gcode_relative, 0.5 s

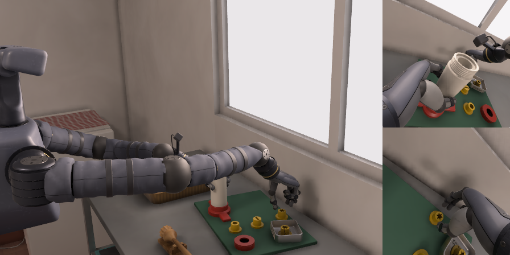R 792 -222 63, 0 0 -100, 100 0 0, 38, tips 15 21 124, 23 73 126, 6 74 126, -10 41 65, -21 39 59. L 640 -86 116, 15 -85 -50, -98 -17 0, 44, tips 15 -15 124, 24 -72 125, 6 -75 125, -10 -43 56, -22 -42 51. Base. Camera 12 -1266 725, 39 87 -29, 90 -43 -5

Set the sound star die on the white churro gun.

T1 G91 G1 X-0.3 Y-0.3 Z-24.6
T2 G91 G1 X0.0 Y0.0 Z0.0 A0.0 B0.0 C0.0 S29.2
